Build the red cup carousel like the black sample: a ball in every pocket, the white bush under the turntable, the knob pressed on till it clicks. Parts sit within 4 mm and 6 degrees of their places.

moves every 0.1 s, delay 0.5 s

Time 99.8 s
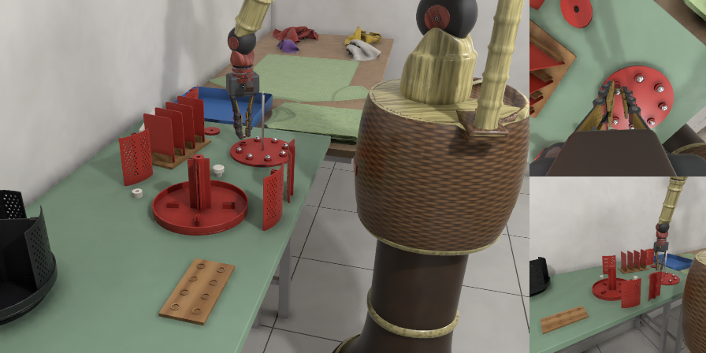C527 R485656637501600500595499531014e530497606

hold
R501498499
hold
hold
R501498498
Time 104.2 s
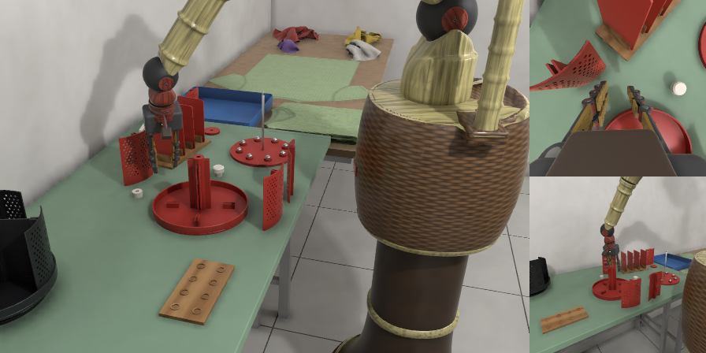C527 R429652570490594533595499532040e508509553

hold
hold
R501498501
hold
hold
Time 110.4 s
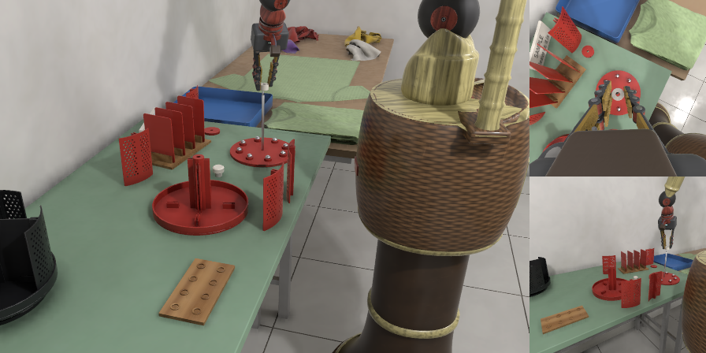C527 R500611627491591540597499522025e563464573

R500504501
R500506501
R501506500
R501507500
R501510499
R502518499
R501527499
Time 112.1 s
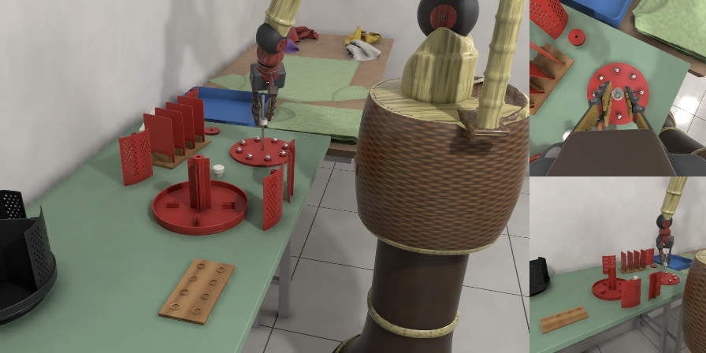C527 R500643627492591540598499522024e548489580

R501503499
Re494499504
R502499499499500500500
hold
hold
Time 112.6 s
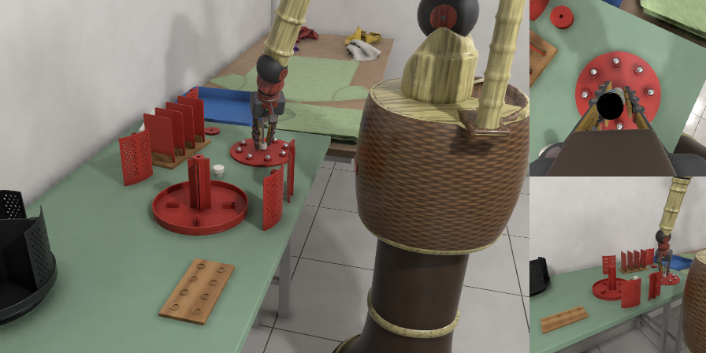C527 R500659627492591540597499522024e546501581

hold
R501498499500500500512
hold
hold
hold
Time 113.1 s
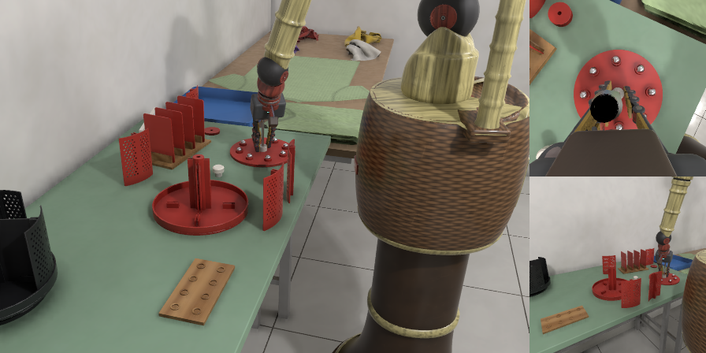C527 R500659627491592539597500522024e546501582

hold
hold
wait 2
R502496498
R503492494
R503486489
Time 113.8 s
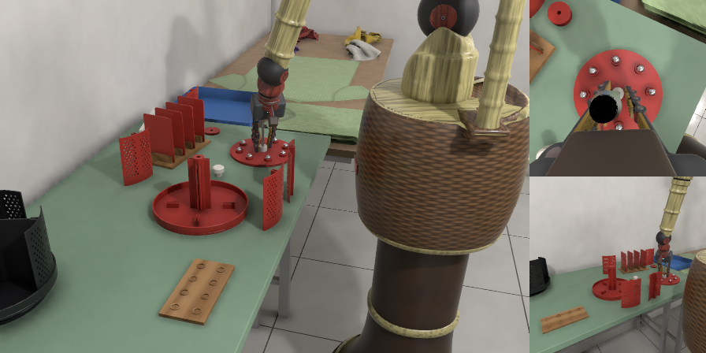C527 R500659627491592539597500522035e545501582

R504479483
R502472478500499500528
R498468475498497499500
R490468470496494499500
R482471463494492498500
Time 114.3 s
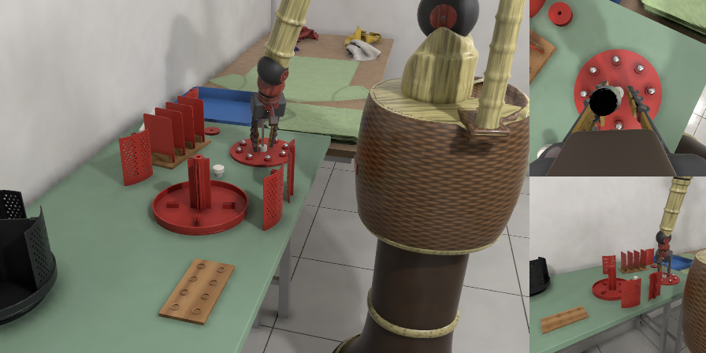C527 R500658626491592539597500523036e547498580

R477474456493491497500
R475477453492491497500
R475479452492491497500
R476481452493490497500
R476481451493490497500
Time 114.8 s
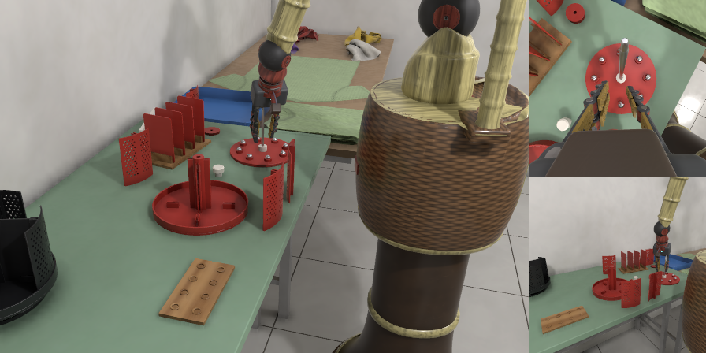C527 R498644613489593536596500528036e548484573

R476482451492490496500
R475483451492490496500
R475484452493490496500
R475484451493490496500
R475483451493490496500
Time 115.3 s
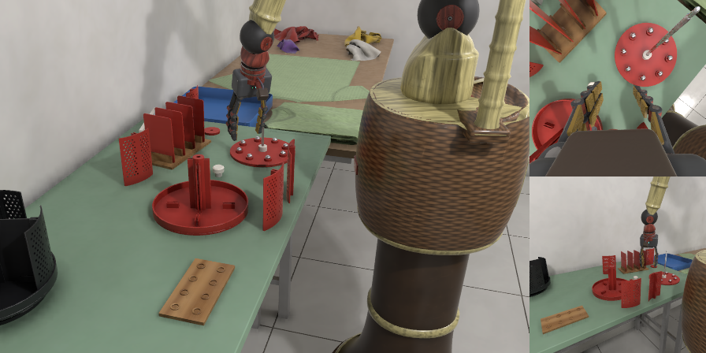C527 R485633588490597523590499544064e539472565

R476485451493491496500
R476487453493491496500
R478492458494492496500
R482497466494493497500
R488502476496495498500
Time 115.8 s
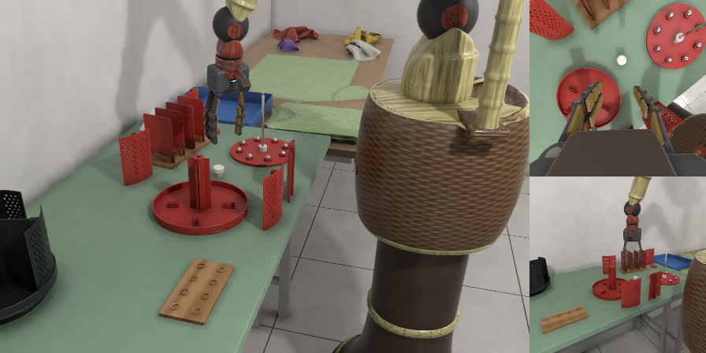C527 R473625566493599512582499558064e533467556

R493504487497497499500
R498504494498498499500
R500502499
hold
hold
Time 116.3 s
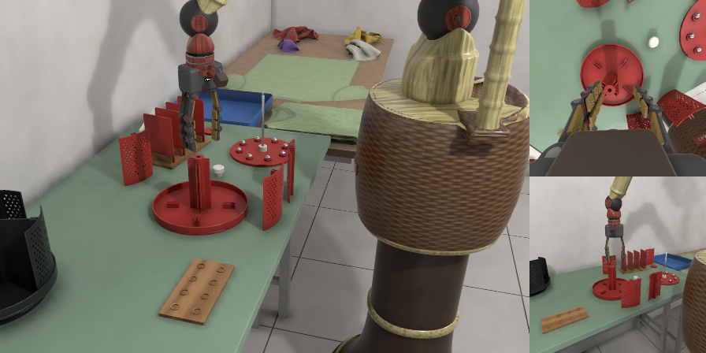C527 R463622545499600502573499568064e528470549

hold
hold
hold
R501498502
hold
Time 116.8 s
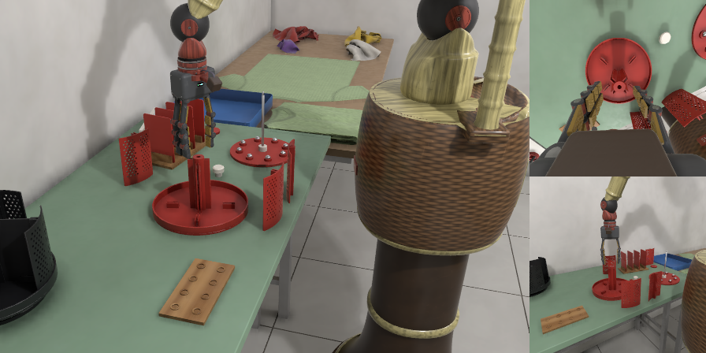C527 R461624542500600501571499570064e527472549

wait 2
R502503501
R502509501
R502517501
R500522501
R501524502
R501523502499500500460
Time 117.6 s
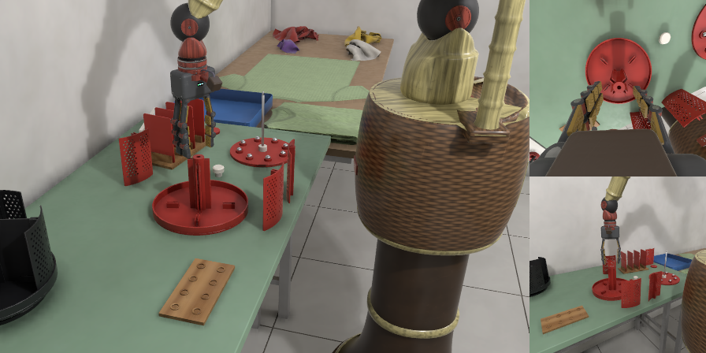C527 R461623542500600500571499570064e527472549

R502519501499500500460
R502513501500500500460
R501506500
R501500500500500501460
R501498501500500501464
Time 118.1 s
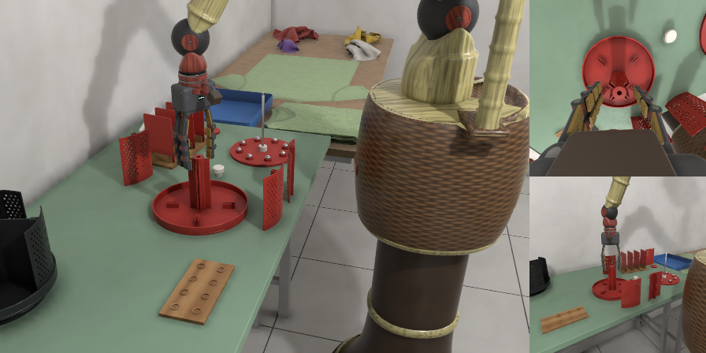C527 R461635542501600500571499570064e521479549

hold
hold
hold
hold
R501495501
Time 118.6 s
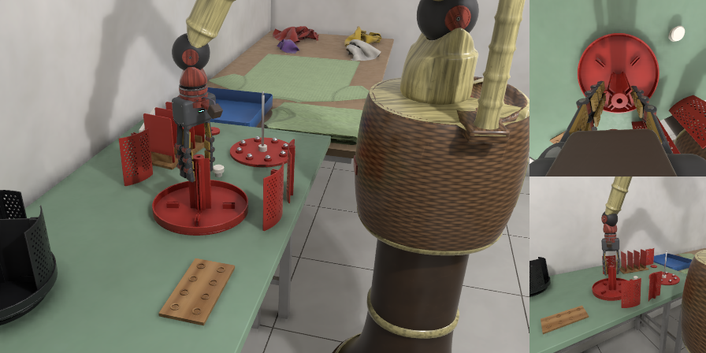C527 R462639542500600500571500570039e519482548

R501489501
R501479501500501500500
R502469502500503500500
R503459504500505500500
R503451507499506500500
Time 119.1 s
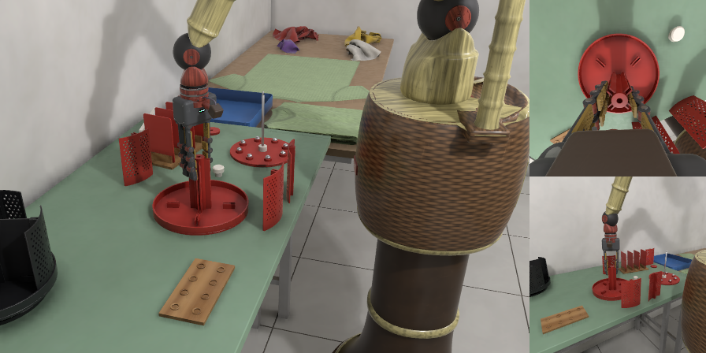C527 R462639542500600500571500570037e519481548

R505445511499507500500
R507444515500507500500
R510445522501507500500
R513449529500507500500
R516454536500508500500
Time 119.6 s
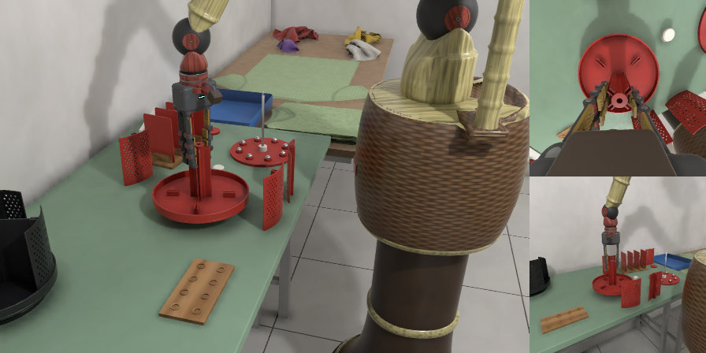C527 R462626543500600500575499567037e527472550

R519460541500508500500
R521469546501507499500
R523475549501507499500
R524481552501507500500
R524485553500508500500
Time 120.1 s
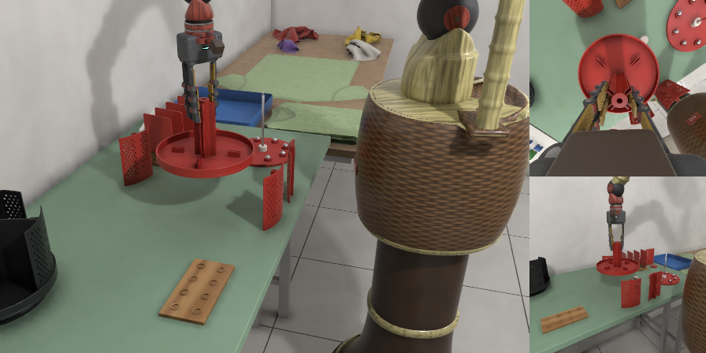C527 R466601553500600500582500557037e544457556

R525488554500508500500
R525489555501508499500
R524489555501507500500
R525490554501507500500
R525491553501507500500
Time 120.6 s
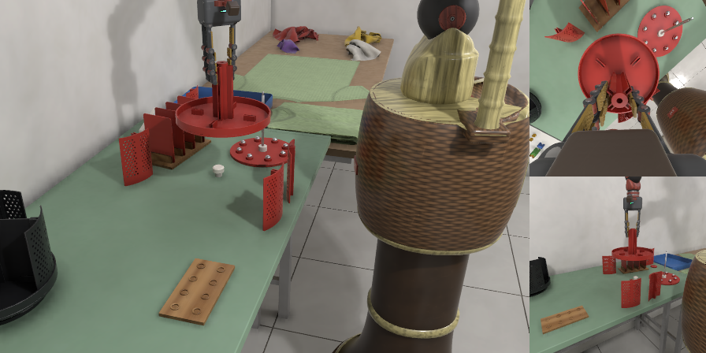C527 R478588579500600499589500545037e557451564

R526492553501507499500
R524495550501507499500
R522499546501507499500
R517504537501506500500
R513509527501504500500
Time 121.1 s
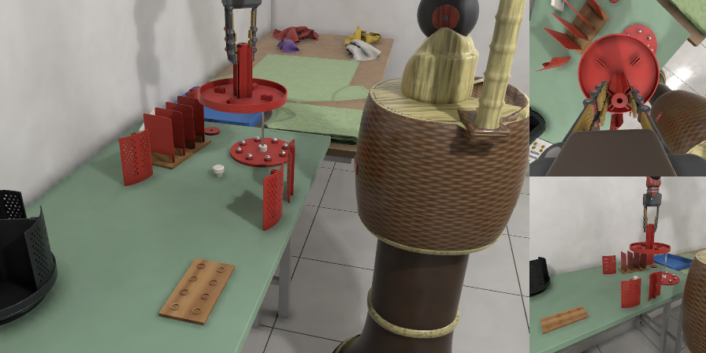C527 R488584603500600499594501534037e565449572

R508511513
R503509504
R501504499
hold
hold
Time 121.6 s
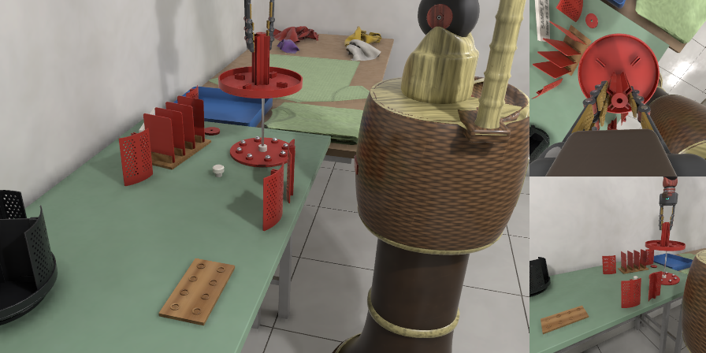C527 R499585626500600499597500523037e566450580

hold
hold
hold
R500497497
hold
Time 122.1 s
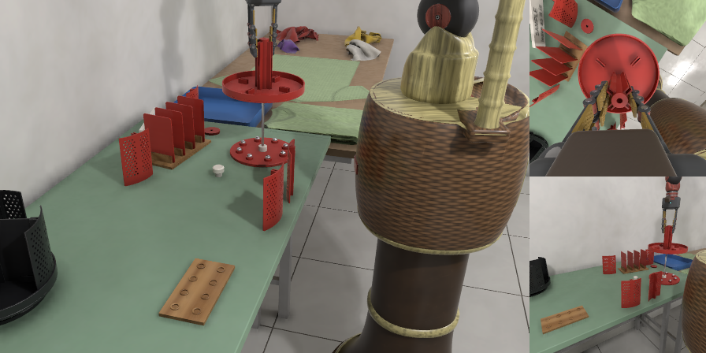C527 R499588627500600500597500523037e565451581

R501497497
hold
hold
hold
R501499499
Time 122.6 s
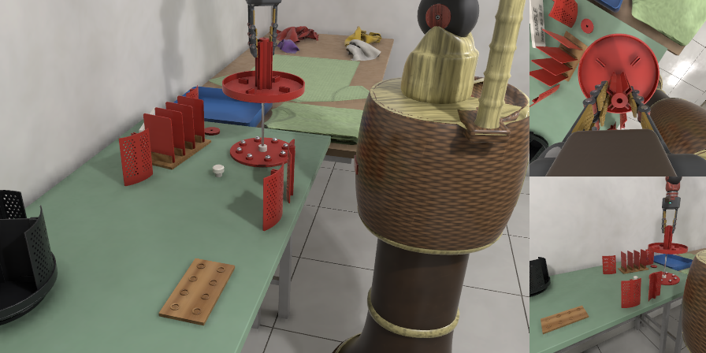C527 R499588627500600500597500523037e565451581

R501501498
R501503498
R501504498
R502506499
R502509499
R501516499
R501523499
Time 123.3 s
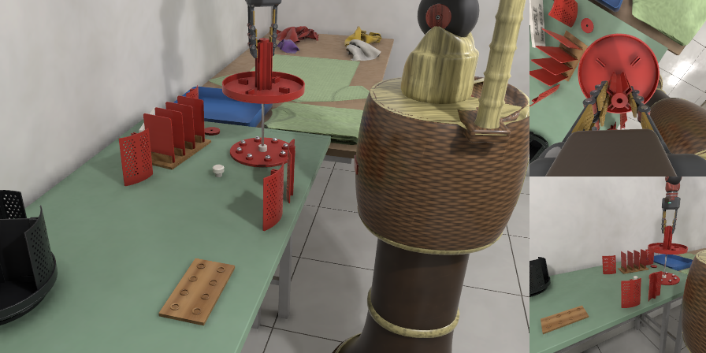C527 R499589627500600500597500523037e564451582

R501533499
R501539499
R501544498
R502544498
R502542498
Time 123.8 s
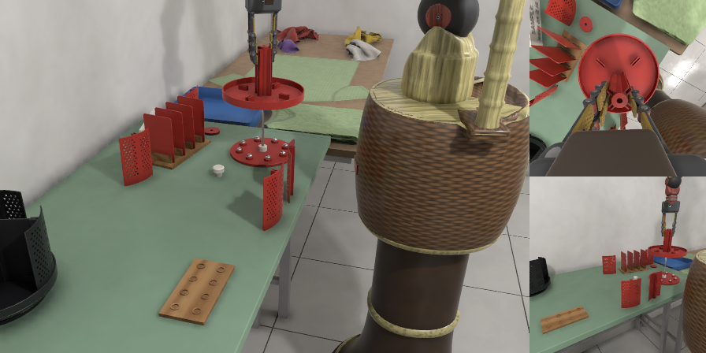C527 R499595627500600500597500523037e560454584

R502538499
R501531499
R501524499
R501515499
R501508499
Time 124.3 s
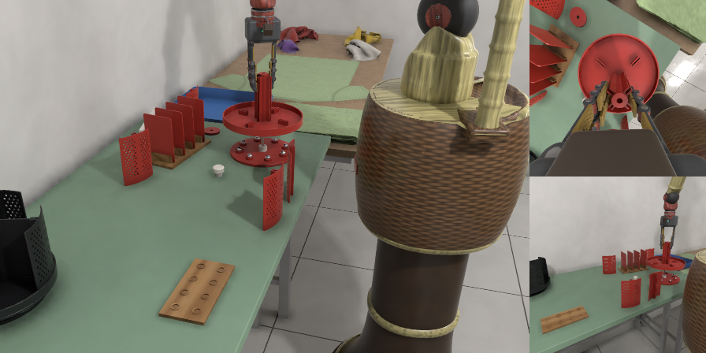C527 R499617627500600500597500523037e549465592

R502502498
hold
hold
R501498499500500500523
hold
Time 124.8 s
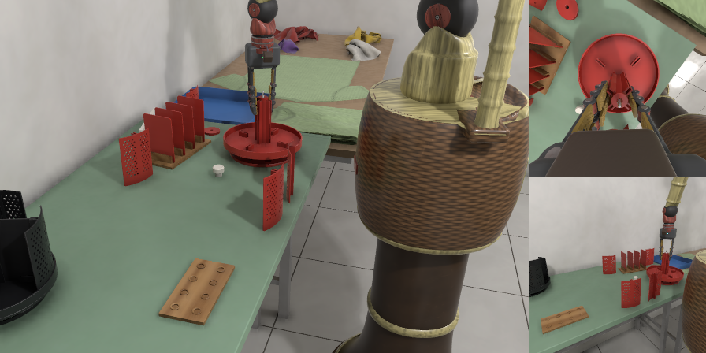C527 R499632627500600500597500523037e543472597

hold
hold
hold
hold
hold
hold
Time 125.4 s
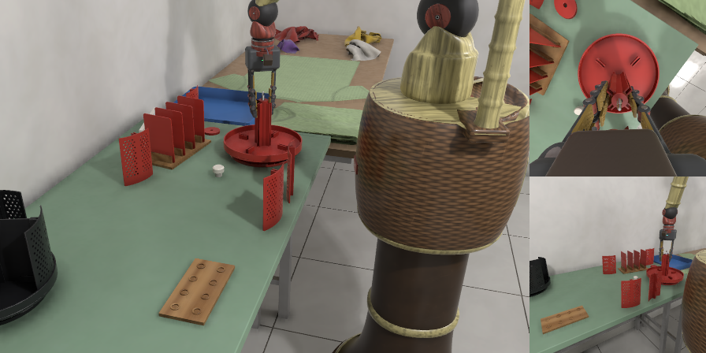C527 R499632627500600500597500523041e543472597

R502497499
R502492499
R501485499
R501475499
R500468500500500500460
